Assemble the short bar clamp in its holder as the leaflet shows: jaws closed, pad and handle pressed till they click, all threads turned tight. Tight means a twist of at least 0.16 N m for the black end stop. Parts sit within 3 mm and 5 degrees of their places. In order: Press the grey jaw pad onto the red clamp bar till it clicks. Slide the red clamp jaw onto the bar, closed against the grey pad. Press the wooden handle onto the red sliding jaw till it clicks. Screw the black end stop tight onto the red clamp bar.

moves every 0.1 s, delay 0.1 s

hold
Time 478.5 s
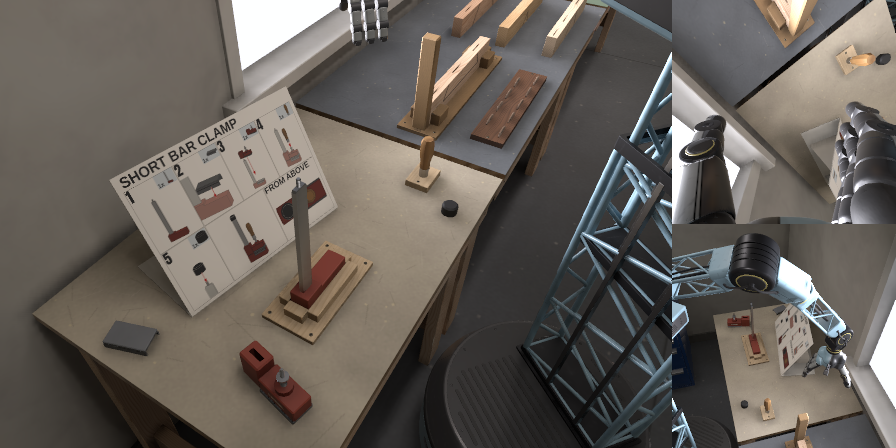C545 R510625547500600500532500405153t500408676i530590678m500590678r470590678e578468513

R500499500
hold
Re502501498
Re503503498
R500499499e504504497
Re504504497
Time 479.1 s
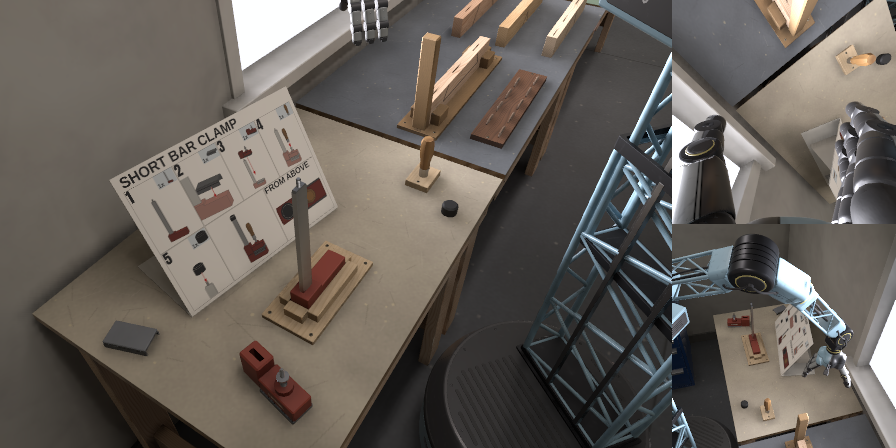C545 R510625547500600500532500405153t500408676i530590678m500590678r470590678e579469513

Re505505496
Re505506496
Re506507495
Re506508495
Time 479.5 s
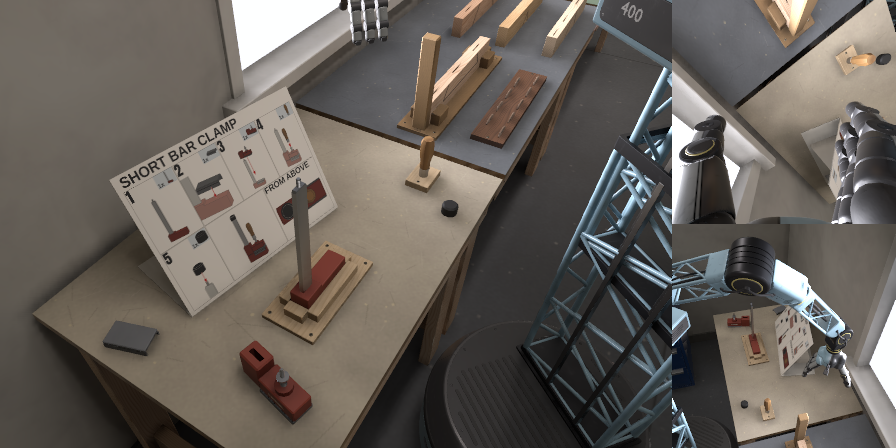C545 R509625547500600500532500405153t500408676i530590678m500590678r470590678e581471511

Re507508495
Re507508495
Re506509495
Re506509494
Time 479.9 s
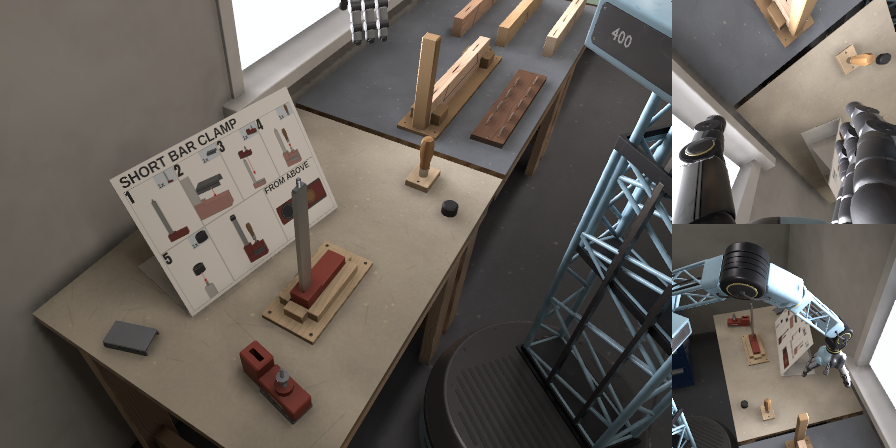C545 R510625547500600500532500405153t500408676i530590678m500590678r470590678e584474509

Re506510494
Re506510494
Re506510494
Re506511494
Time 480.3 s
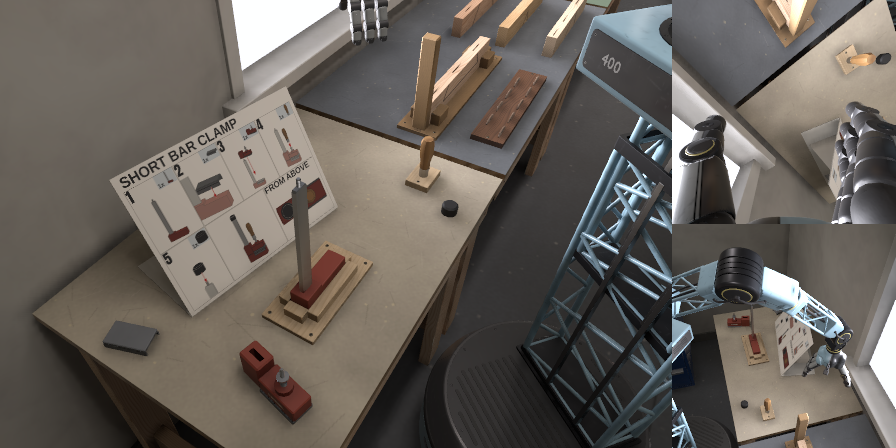C545 R509625547500600500532500405153t500408676i530590678m500590678r470590678e586478506

Re506511494
R500500499e505510495
R500501500e504508496
Re503507497
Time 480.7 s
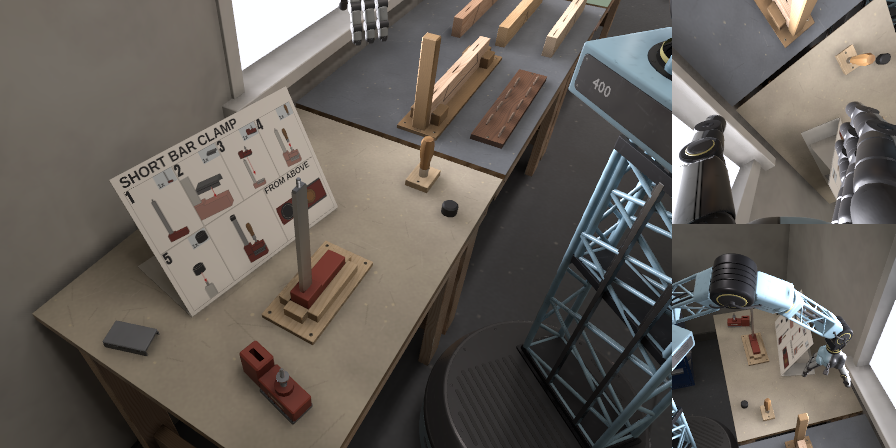C545 R509625547500600500532500405153t500408676i530590678m500590678r470590678e589482504

Re502506497
hold
Re501503499
hold
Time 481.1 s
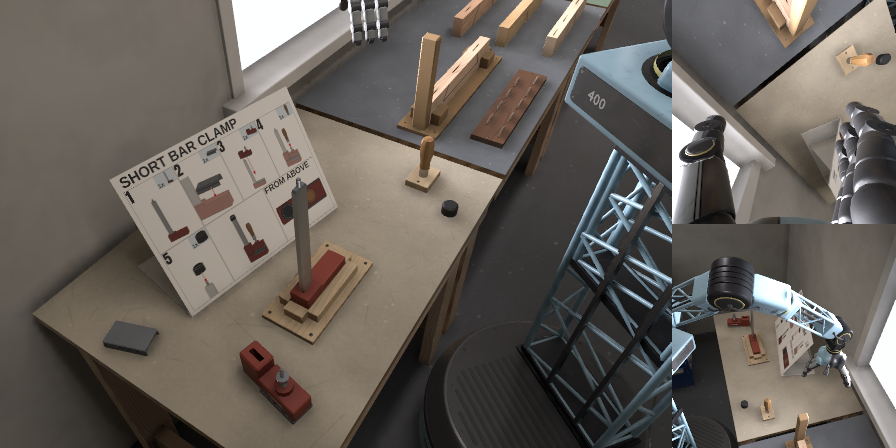C545 R510625547500600500532500405153t500408676i530590678m500590678r470590678e590484502

hold
hold
hold
R497500494t500502500i500498500m500498500r500498500
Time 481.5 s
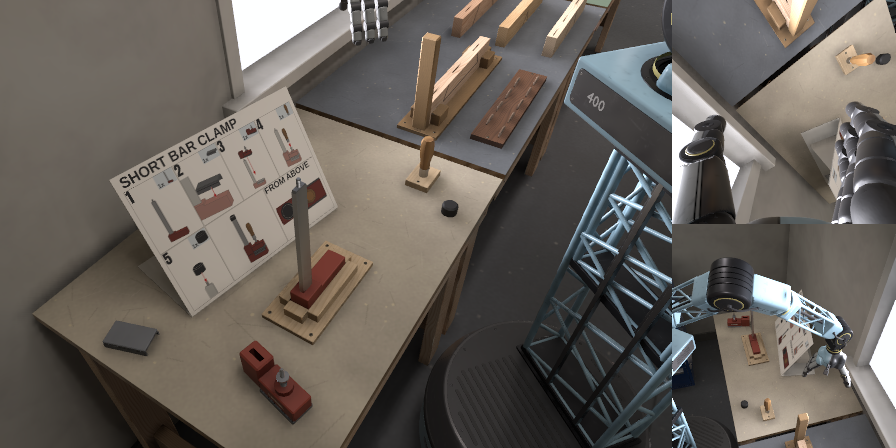C545 R509625547500600500532500405153t500408676i530590678m500590678r470590678e590485502

R493500488500501500500t500506500i500494500m500494500r500494500
R485500477500502500500t500509500i500491500m500491500r500491500
R478500466500503500500t500510500i500490500m500490500r500490500
R471500455500504500500t500510499i500490499m500490499r500490499
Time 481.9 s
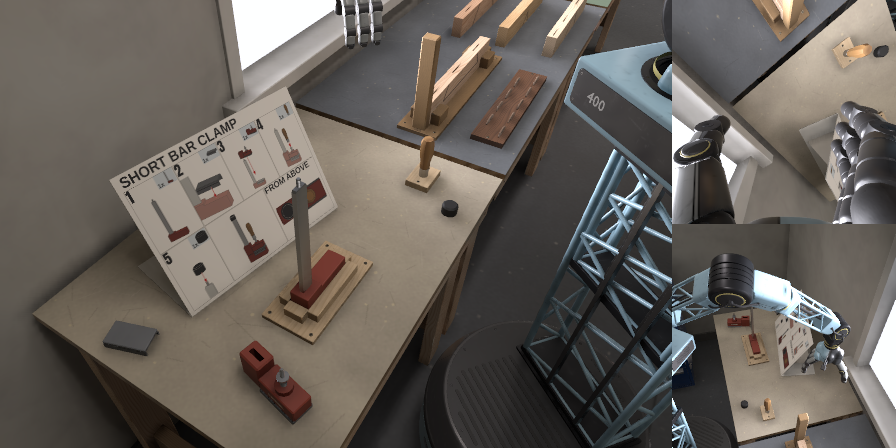C545 R505625540499600500530500405144t500415676i530582679m500582679r470582679e588484500

R467501448500505500500t500508499i500490499m500490499r500490499
R465501445500506500500t500507500i500490500m500490500r500490500
R464501445500505500500t500506500i500490500m500490500r500490500
R464501444500505500500t500507500i500489500m500489500r500489500
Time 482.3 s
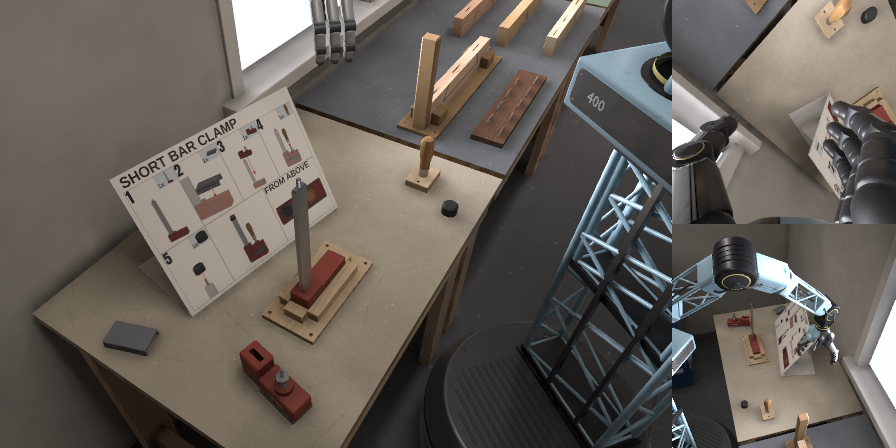C545 R491625518499600500522500402122t500425676i530570678m500570678r470570678e577480491

R464501444500505500500t500508500i500489500m500489500r500489500
R464501444500505500500t500508499i500489500m500489500r500489500
R464502445500505500500t500509499i500489500m500489500r500489500
R464502445500505500500t500509500i500495500m500495500r500495500e472505478
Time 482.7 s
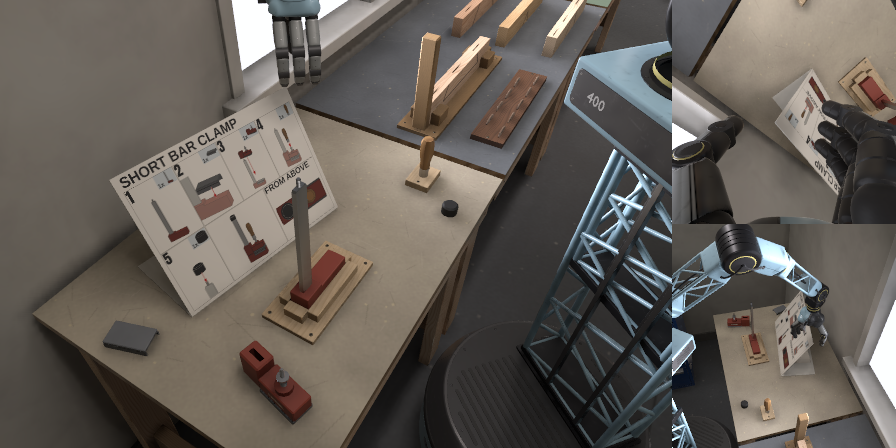C545 R476626494500600501514501401100t500433676i530556678m500556678r470556678e563479480

R464501445499505500500t500509500i500496500m500496500r500496500e472506478
R465501445499505500500t500510500e471506475
R465501444500505500500t500502500i500497500m500497500r500497500e471507473
R464501444500505500500t500511500i500492500m500492500r500492500
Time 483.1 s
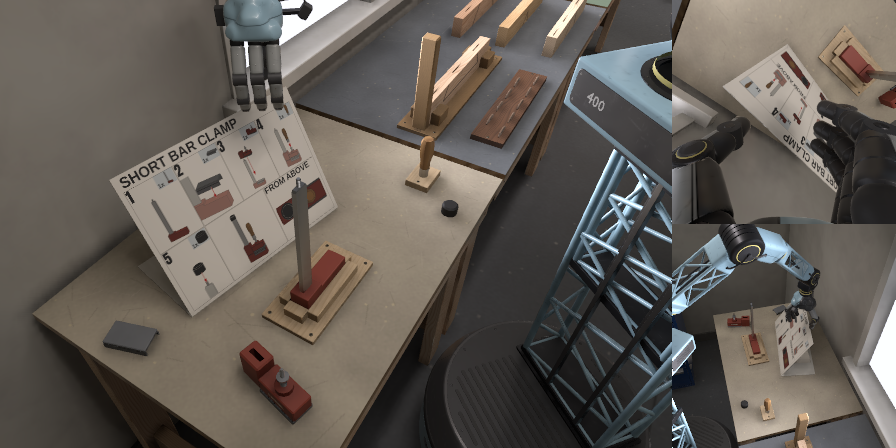C545 R461627470500600500507500400085t500443676i530551678m500551678r470551678e551481470

R464501445500505501500t500501500i500499500m500499500r500499500
R464502445500505501500t500503500i500501500m500501500r500501500
R464502445500505500500
R464501444500505500500i500502500m500502500r500502500
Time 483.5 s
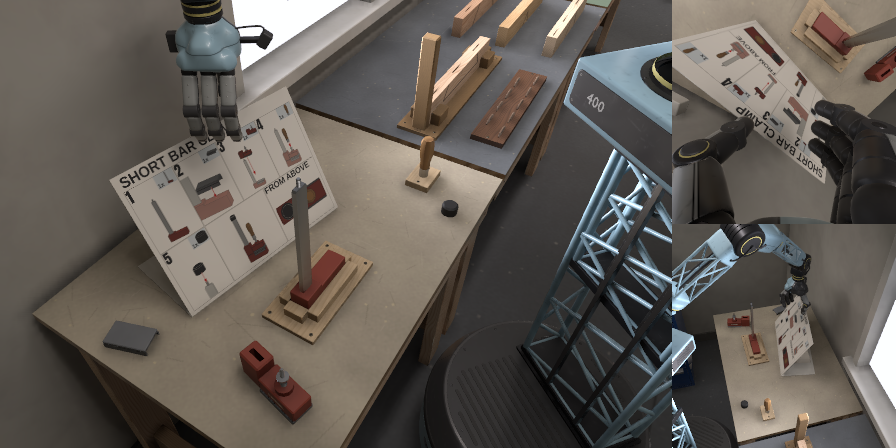C545 R446627446500600500499500400079t500447676i530549678m500549678r470549678e538486457

R464501444500505501500
R464501445500505501500
R465501445500505501500
R464501444500505501500
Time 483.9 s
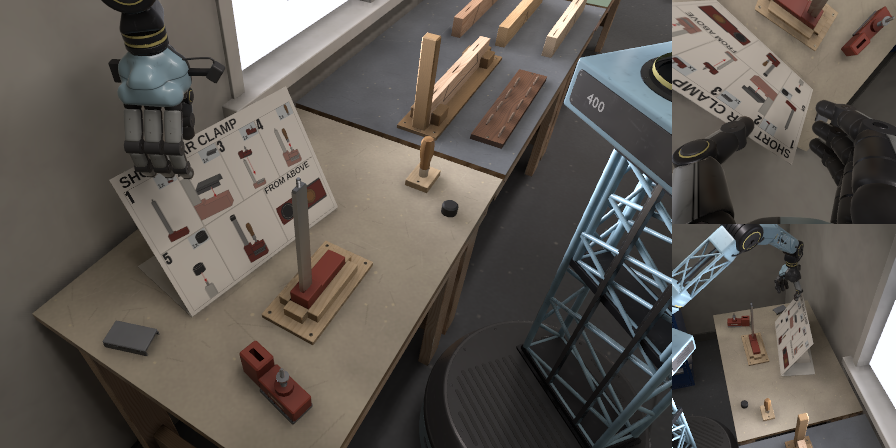C545 R430628423501600500491500400080t500447676i530550678m500550678r470550678e526493443

R464502444500505501500
R465507445500505500500
R466514447500505500500
R468527452500504501500
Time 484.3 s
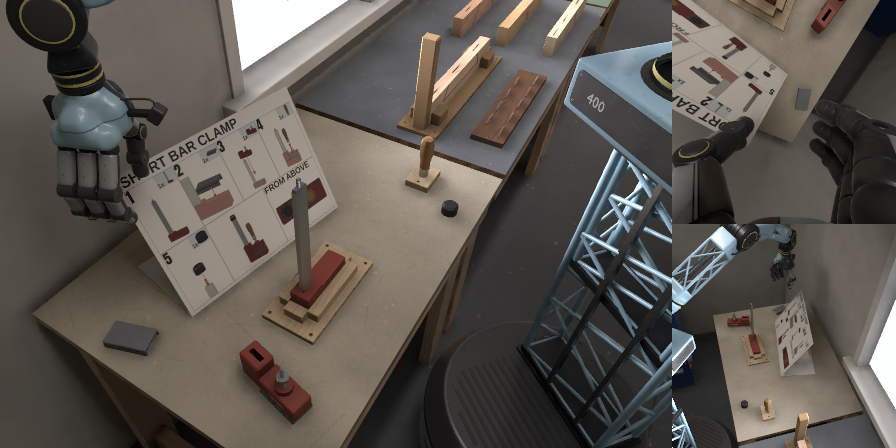C545 R415630399501600500483500401080t500447676i530550678m500550678r470550678e515504427

R473539458500504501500
R480551470
R487560481500501502500e483549486
R494565492500501502500
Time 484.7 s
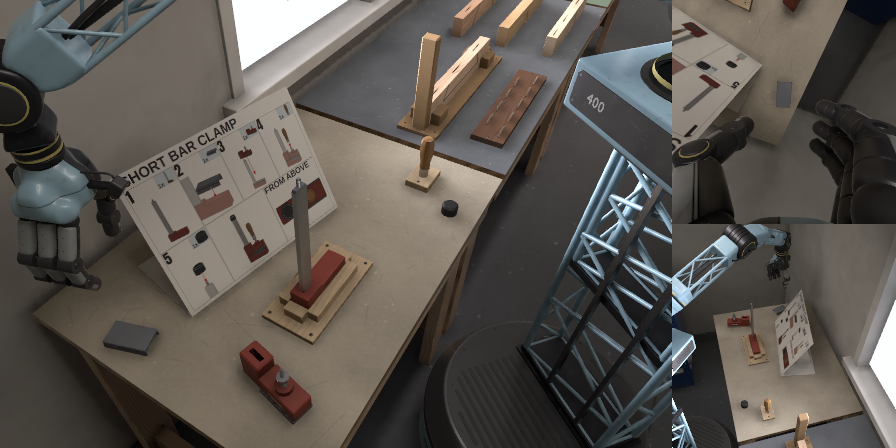C545 R405648383502600500478501402080t500447676i530550678m500550678r470550678e505525413

R498566498
R500564501
R500560501
R500550501
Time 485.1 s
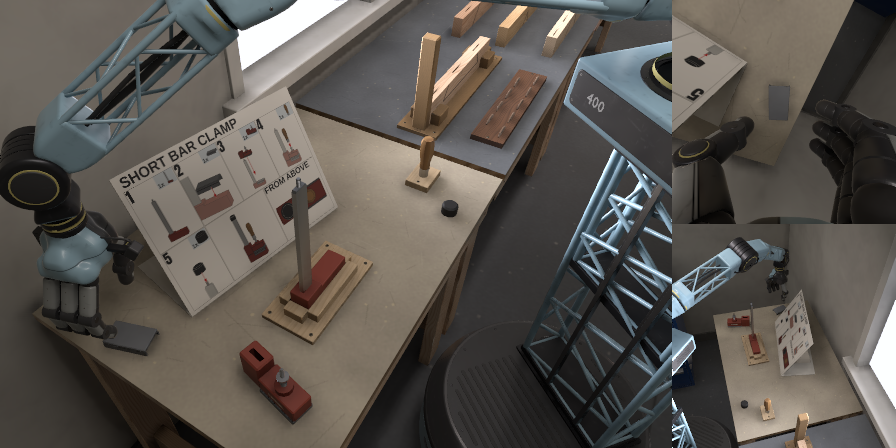C545 R404675381501600500477501403080t500447676i530550678m500550678r470550678e500546409

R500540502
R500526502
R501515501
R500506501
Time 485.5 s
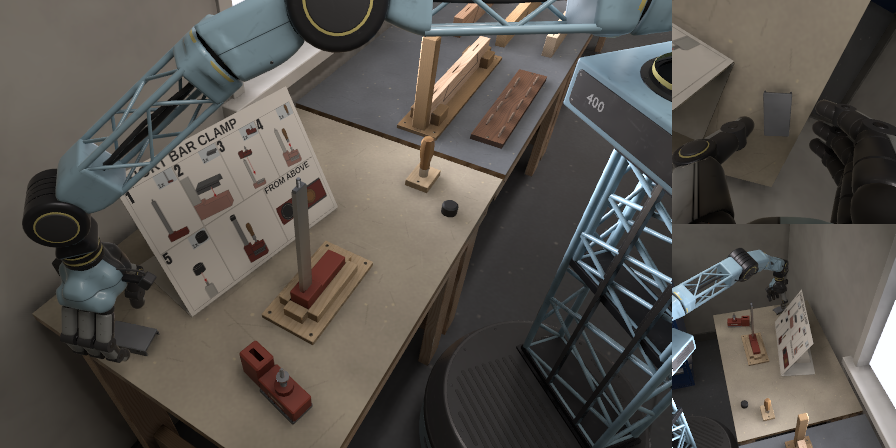C545 R404690381500600500477500403080t500447676i530550678m500550678r470550678e499560408

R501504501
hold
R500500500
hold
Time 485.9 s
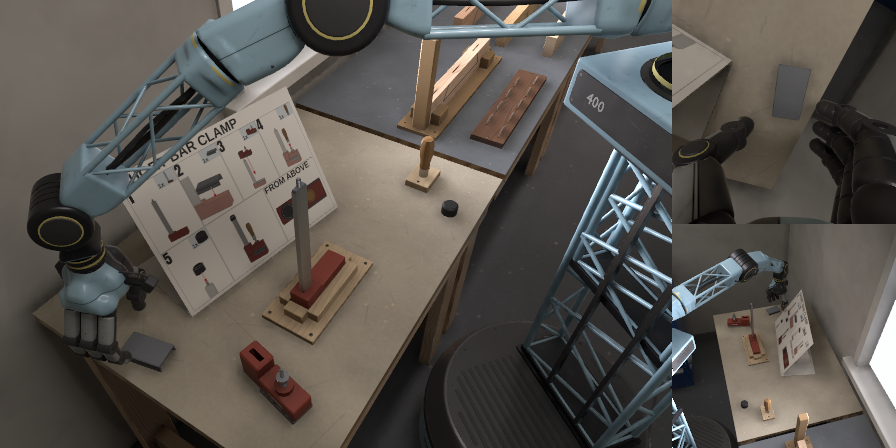C545 R404691381500600500477500403080t500447676i530550678m500550678r470550678e499561408

hold
R504497498500501500500
R510493496500502500500
R518490494500503500500
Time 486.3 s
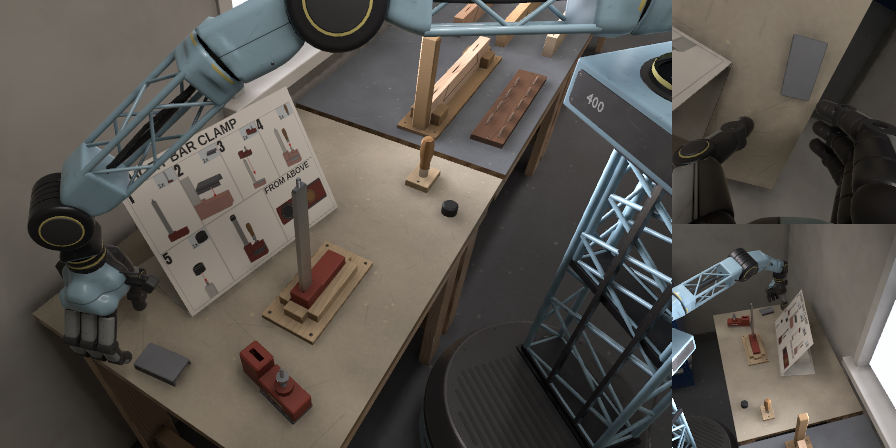C545 R405691381500600500476500403080t500447676i530550678m500550678r470550678e499560408

R523491492500505500500
R517498493
R508504497500502499500
R502506500
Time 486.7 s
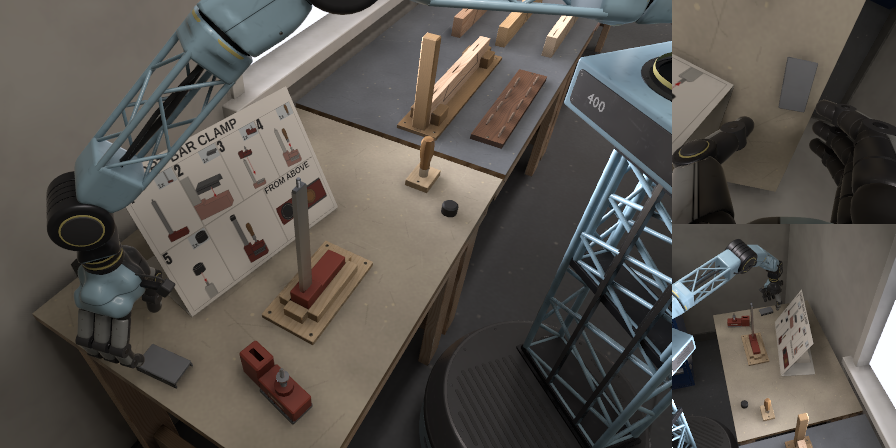C545 R413688378499600500472500404080t500447676i530550678m500550678r470550678e500548408

R501504500
hold
hold
hold
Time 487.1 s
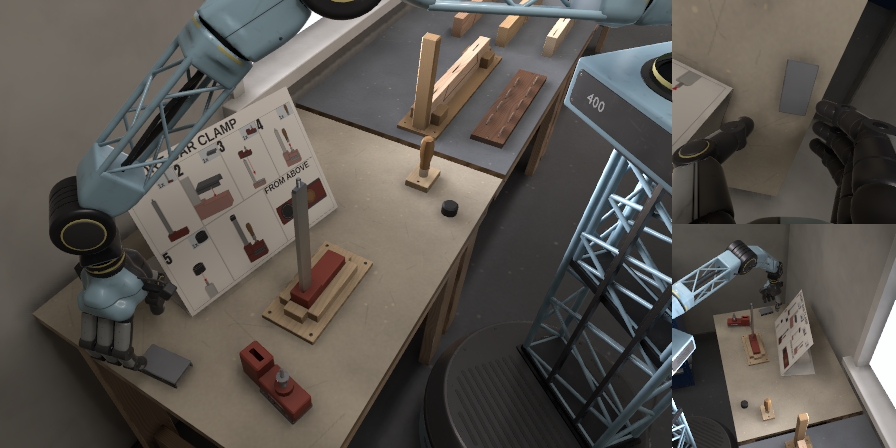C545 R413690378500600500471500404080t500447676i530550678m500550678r470550678e500550408

hold
R503498497500502500500
R507496494500503500500
R514495488500504500500
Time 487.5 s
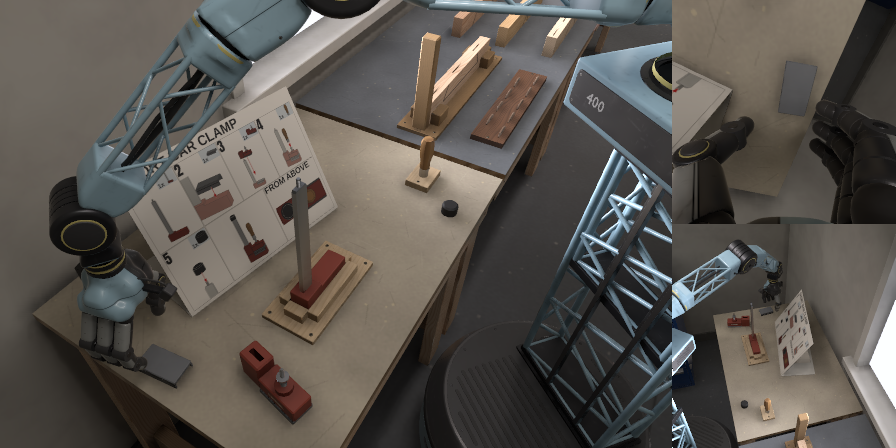C545 R414689377500600500469500405080t500447676i530550678m500550678r470550678e500549407

R520496484500506500500
R521498482500507500500
R519501484500506500500
R511504491500504500500
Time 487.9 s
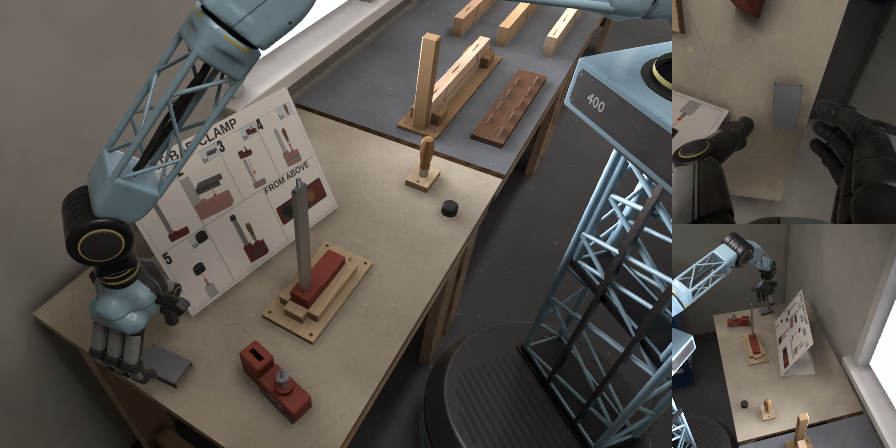C545 R422688370500600500461500408080t500447676i530550678m500550678r470550678e501542404

R505506496
R501505500
R500503500
R500501500500501500500
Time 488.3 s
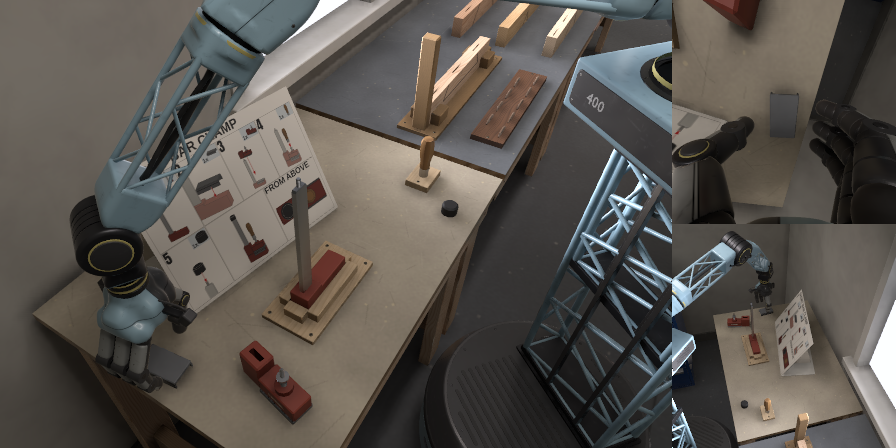C545 R424690369500600500459500409080t500447676i530550678m500550678r470550678e502541402

hold
hold
hold
R500507500t500503500i500496500m500496500r500496500
R500516500t500505500i500495500m500495500r500495500
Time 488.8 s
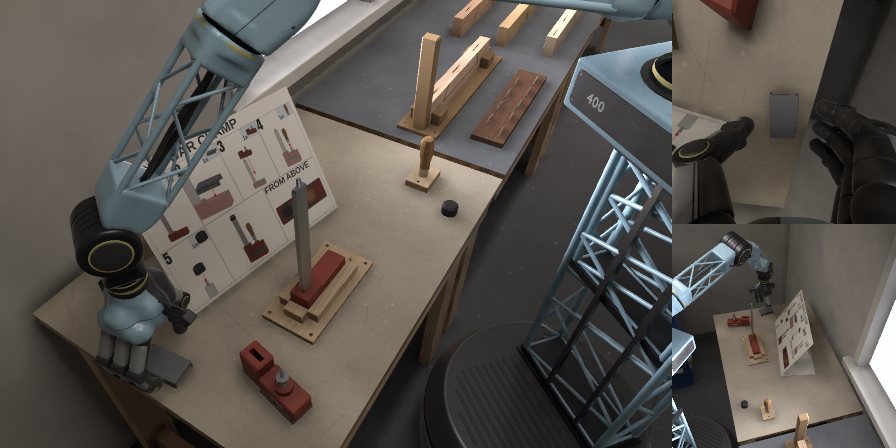C545 R424690369500600500458500409080t500447676i530550678m500550678r470550678e501541401

R500525500i500495500m500495500r500495500
R500527500t500505500i500495500m500495500r500495500e496525502
R501523500t500505500i500495500m500495500r500495500e497521502
R500514500t500505500i500495500m500495500r500495500e500510500
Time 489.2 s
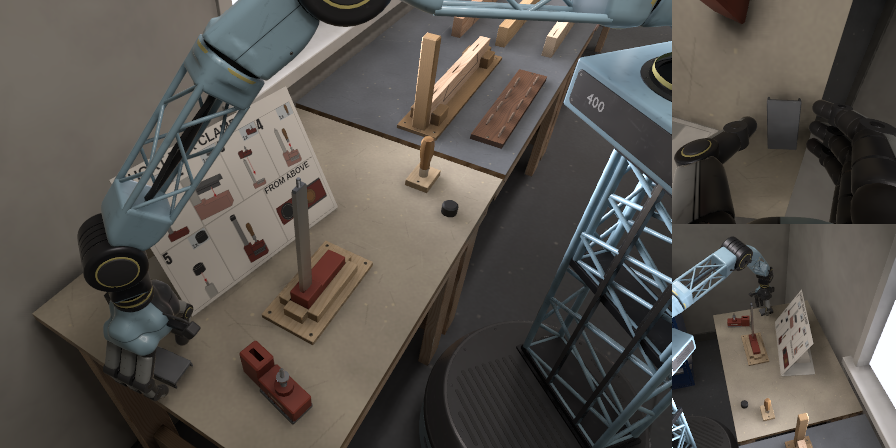C545 R424700369500600500458501409071t500451676i530545678m500545678r470545678e500550401

R500505500t500505500i500495500m500495500r500495500
Rt500505500i500495500m500495500r500495500
R500501501500501500500t500505500i500495500m500495500r500495500
Rt500505500i500495500m500495500r500495500
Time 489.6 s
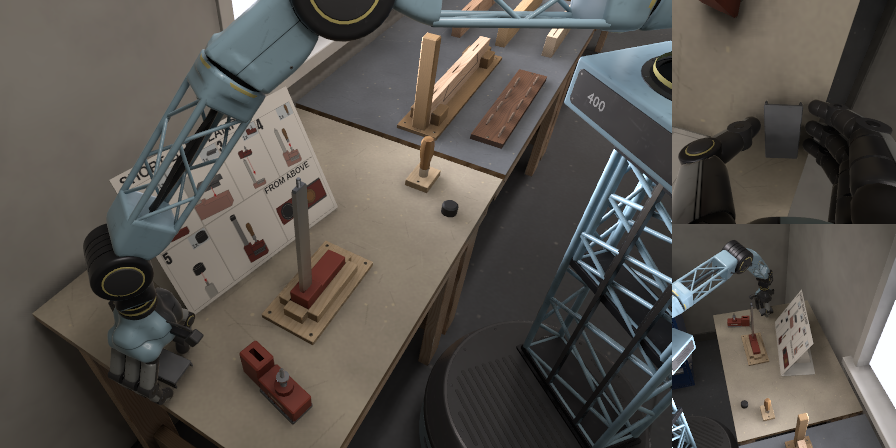C545 R424703369500600500458500409060t500456676i530540678m500539678r470539678e500552401

Rt500505500i500495500m500495500r500495500
Rt500505500i500495500m500495500r500495500
Rt500505500i500495500m500495500r500495500
Rt500506500i500495500m500495500r500495500
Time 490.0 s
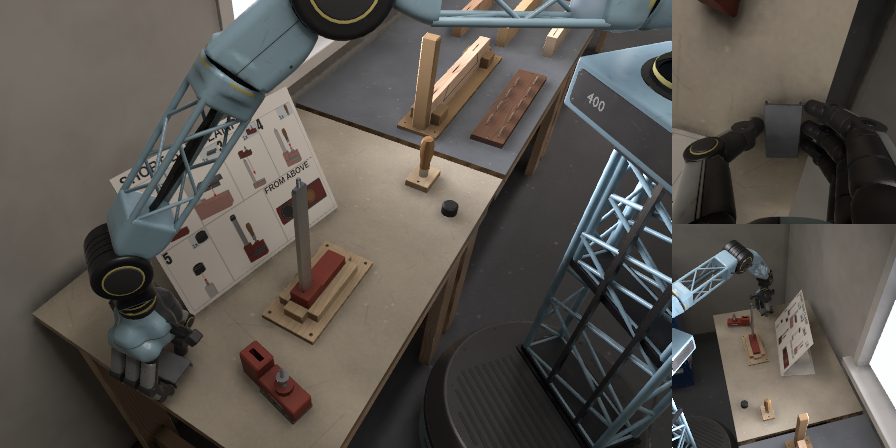C545 R424703369500600500457500410050t500462676i530534678m500534678r470534678e500552401

Rt500501500i500495500m500495500r500499500
Rt500504499i500499500m500499500r500499500
Rt500508498i500497499m500497499r500497499
R501496500t500513497i500496499m500495499r500494499
R501488500i500495498m500494498r500494498
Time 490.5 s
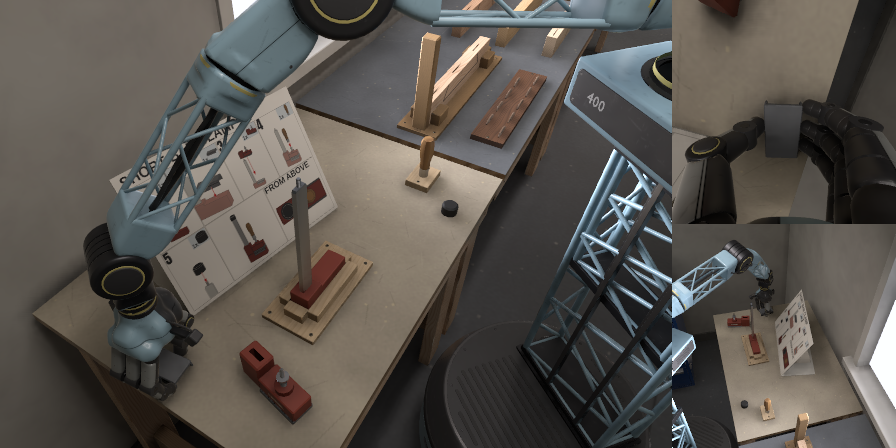C545 R424703369500600500457500410046t500463676i530532678m500532678r470533678e500552401

R500474500t500513496i500493498m500493498r500493498
R500462500
R500449502500499500500t500513497
R503442505500498499500
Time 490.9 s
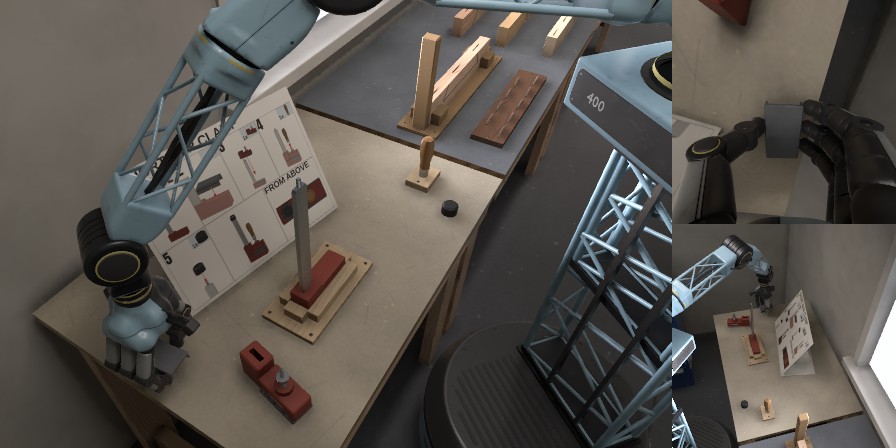C545 R424693369500600500457500410044t500464676i530532678m500532678r470532678e501543402

R507440514500495499500
R512445524500491499500
R519457538500487499500
R524471548500483499500
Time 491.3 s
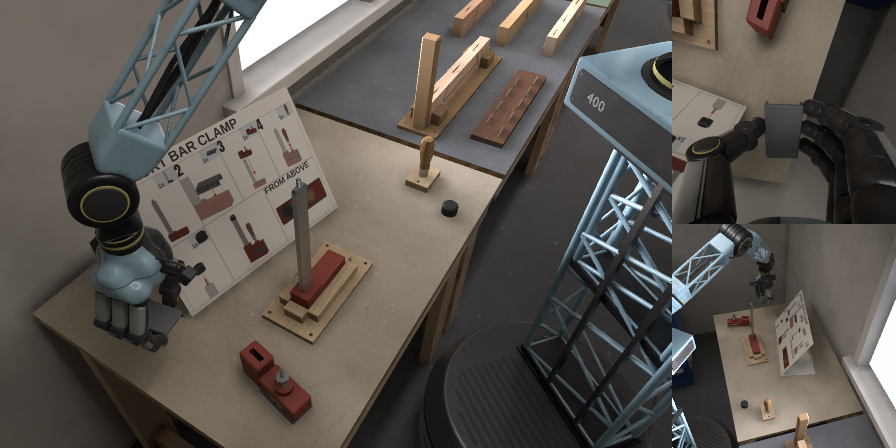C545 R427669374499600500464500407044t500464676i530532678m500532678r470532678e506522409

R527487555500480499500
R528497557500479499500
R531504556500479499500
R533506555500479499500e515491549
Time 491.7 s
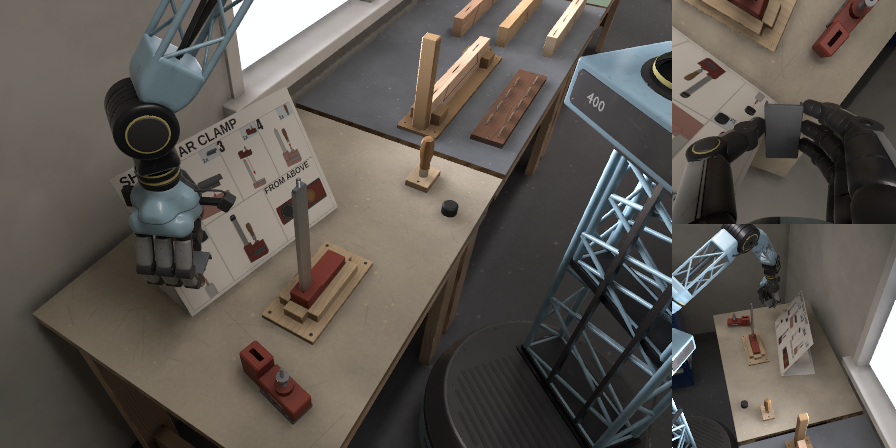C545 R437662396499600500492500400044t500464676i530532678m500532678r470532678e513509426

R536507552500479499500e517491547
R540507549500479499500
R545507544500478499500
R549507540500478499500
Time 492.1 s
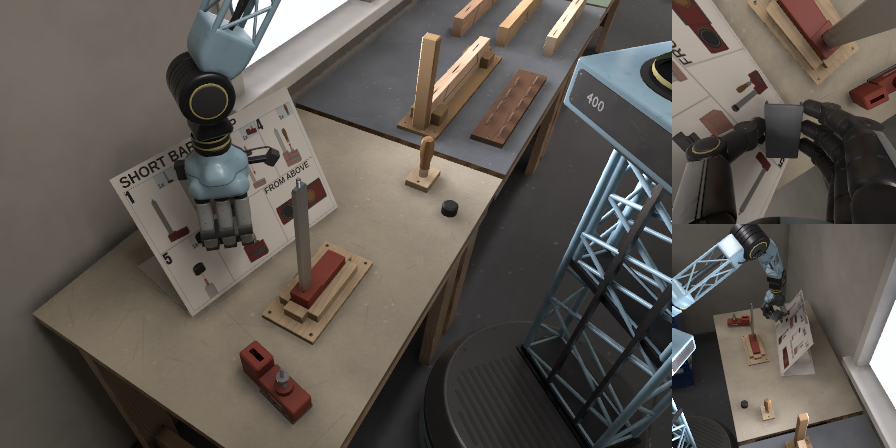C545 R452665419500600500523500403044t500464676i530532678m500532678r470532678e520504445

R553507536500478499500
R555507531500478500500
R558507525500479500500
R559509519500479499500
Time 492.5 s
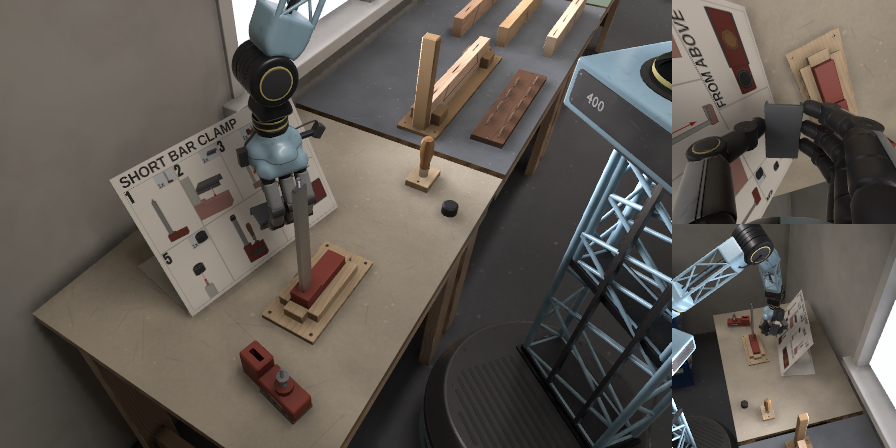C545 R474668435500600500554500416044t500464676i530532678m500532678r470532678e529498458

R558514509500478499500
R552519497500477499500e496499490
R530524478500482499500e481509476
R506526464500488499500e471518465
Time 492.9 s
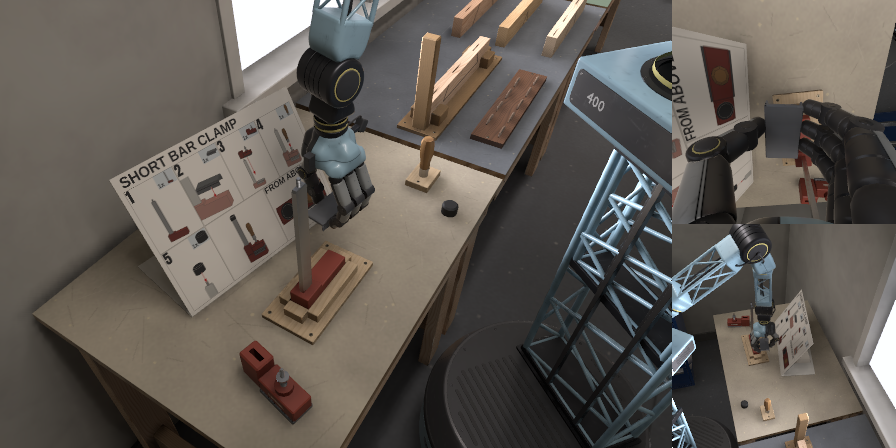C545 R498674439500600500579500438044t500464676i530532678m500532678r470532678e531495458

R490523463501494499500e473520466
R486517470e481517476
R490509482e489511487
R493504490e494505493
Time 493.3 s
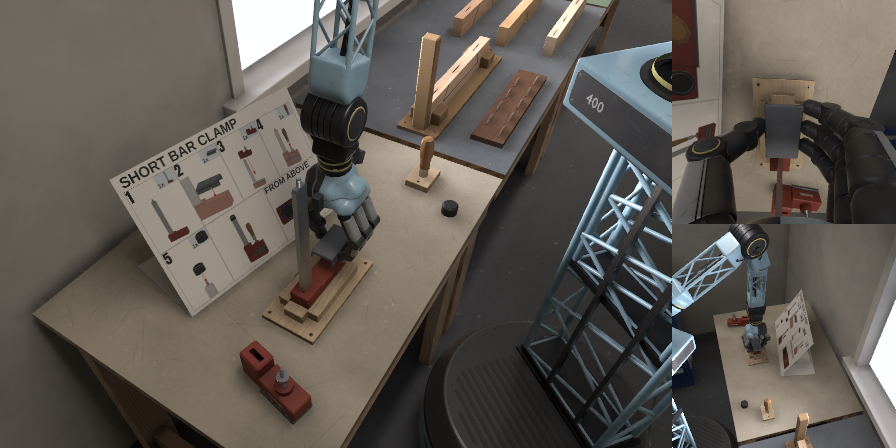C545 R498683425501600500585499448044t500464676i530532678m500532678r470532678e521502445

R496502495e497502496
R498501497e499501498
Re500500499
hold
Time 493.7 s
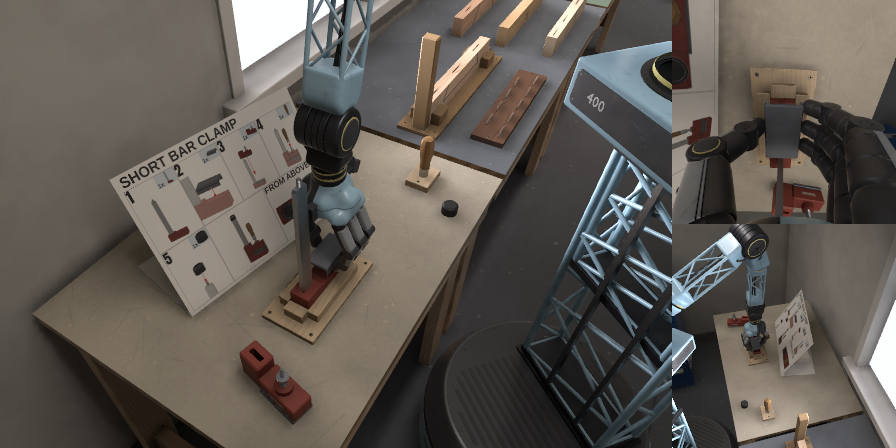C545 R496685422501600500585499447044t500464676i530532678m500532678r470532678e519504443

hold
R499502499
R498504498
R497508496
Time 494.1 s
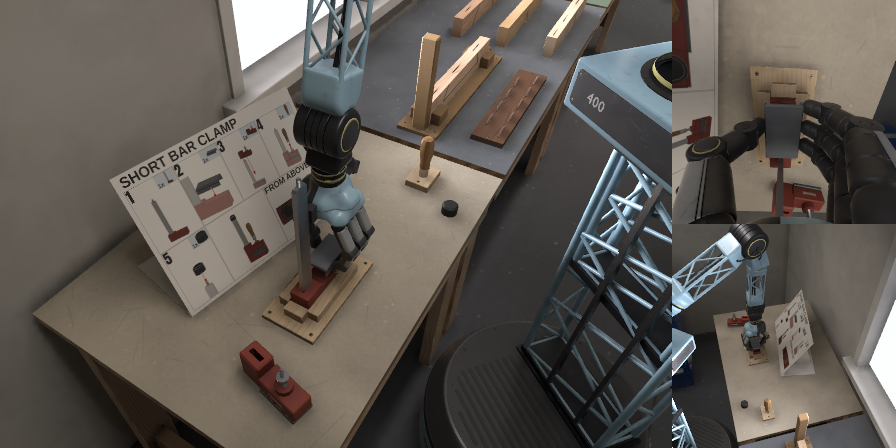C545 R495685422501600500585499447044t500464676i530532678m500532678r470532678e519504443

R497511496
R498512497
R499511499
R500509500
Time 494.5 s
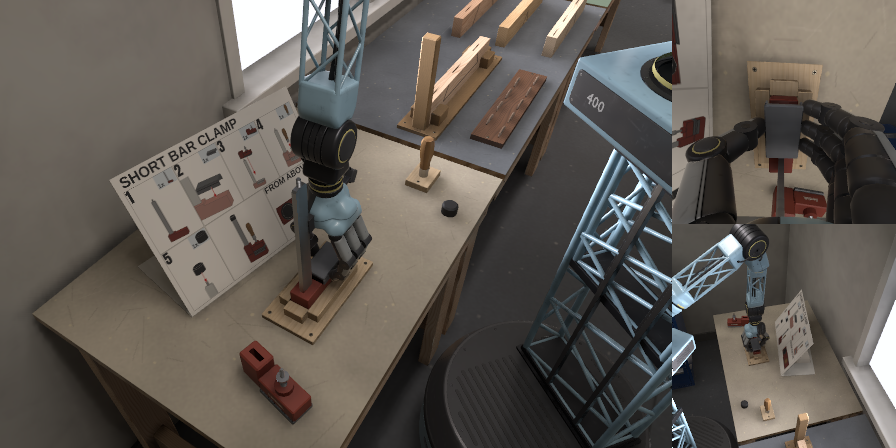C545 R494690420501600500585499447044t500464676i530532678m500532678r470532678e516508441

R500506500
hold
R500500500
hold
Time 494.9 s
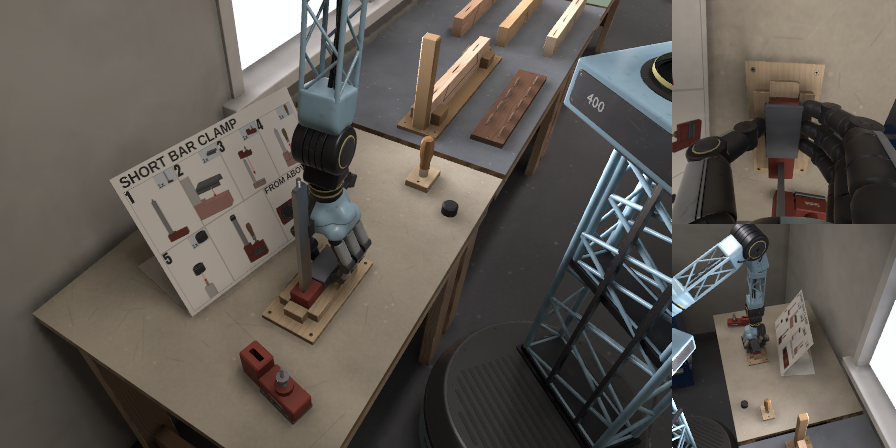C545 R494692420501600500585499447044t500464676i530532678m500532678r470532678e515510439

hold
R500504500t500518495i500490498m500490498r500490498
R500508500t500522493i500489497m500488497r500488497
R500509500i500488497
R500510500
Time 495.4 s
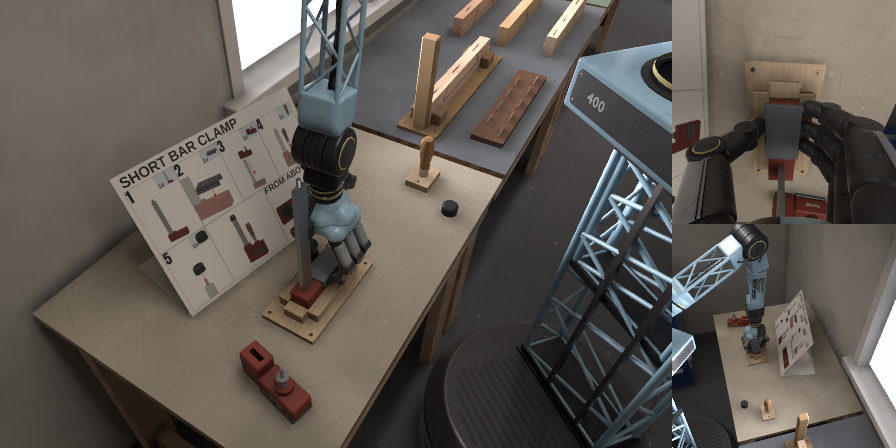C545 R494693420501600500585499447043t500465676i530531678m500531678r470532678e514511438

R500511500
R500510500500500499500
R500507500
R500504500
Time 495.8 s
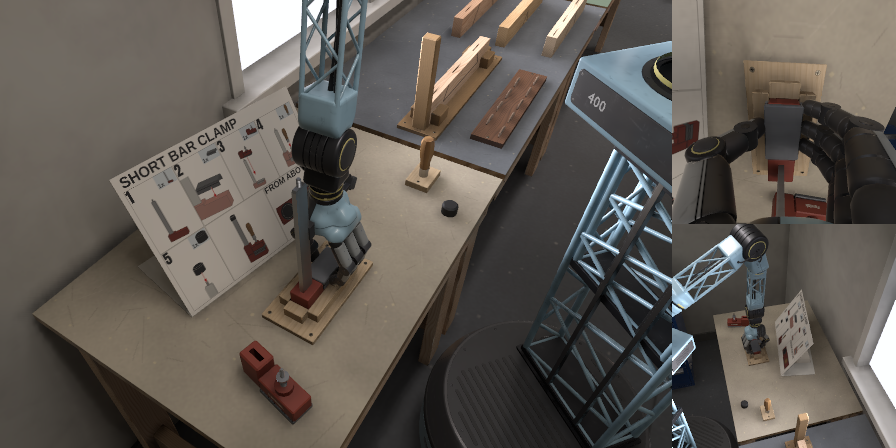C545 R494693420501600500585499447043t500465675i530531677m500531677r470531677e514512439

R500502500
R500499500
R500497500
R500496500
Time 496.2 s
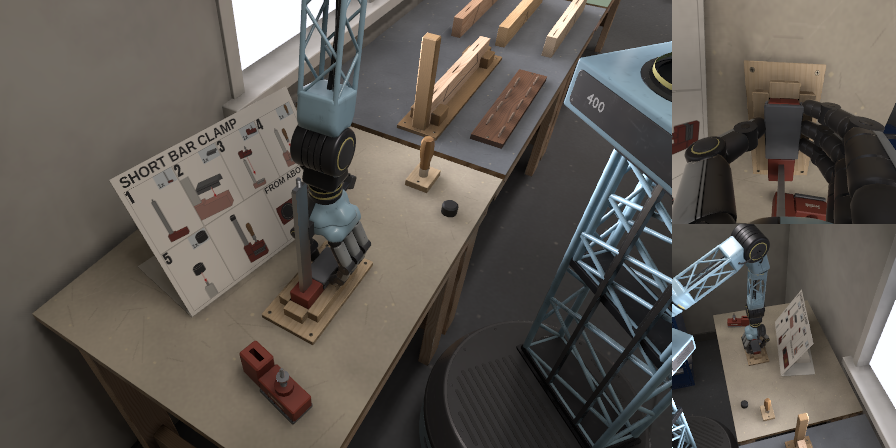C545 R494693420501600500585499447043t500465675i530531678m500531678r470532677e515511440

hold
hold
hold
R500499500t500517496i500491498m500491498r500491498
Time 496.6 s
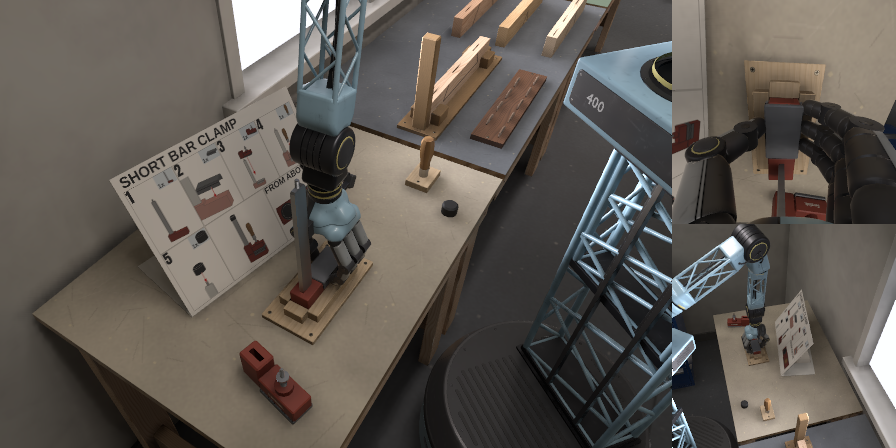C545 R494693420502600500585499447043t500465675i530531678m500531678r470532678e515511440

R500500500t500506499i500497500m500497500r500497500
R500498500t500499500i500501500m500501500r500501500
R501496500
R503493503500502500500r500501500
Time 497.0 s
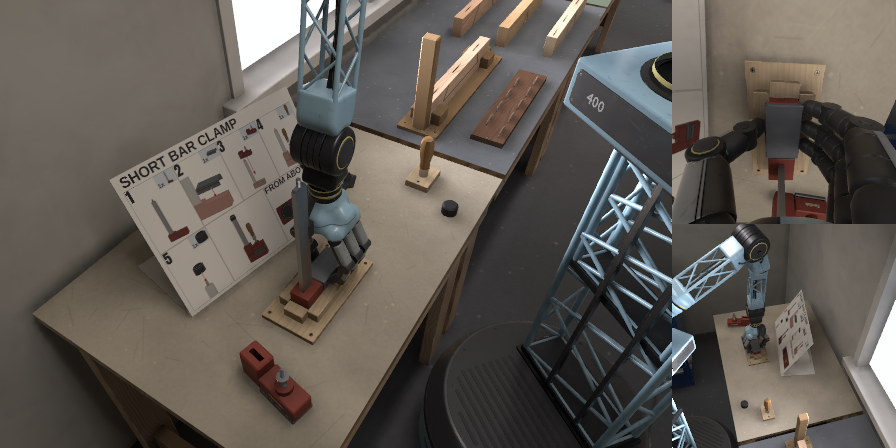C545 R494693420501600500585499447047t500463676i530533678m500533678r470533678e515511440

R506489506499505500500t500500499i500501500m500501500
R512481505499511501500t500498500i500503500m500503500r500503500
R516475500499517502500t500493500i500508500m500508500r500507500
R516477487499519501500t500490500i500511500m500511500r500511500
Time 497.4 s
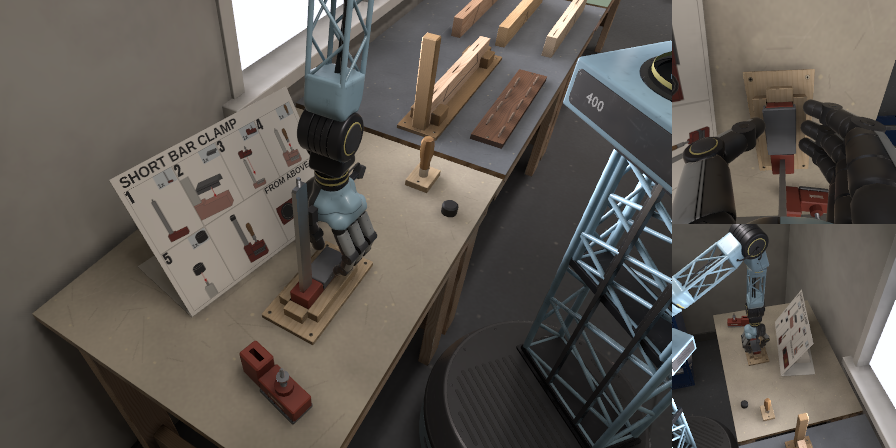C545 R498686422500600498578499438049t500462675i530534678m500534678r470535678e517506440

R514484478499519501500t500488500i500513500m500513500r500512500
R513488474499518501500t500489500i500511500m500511500r500511500
R512489470499518501500i500508500
R510490467499518501500i500504500
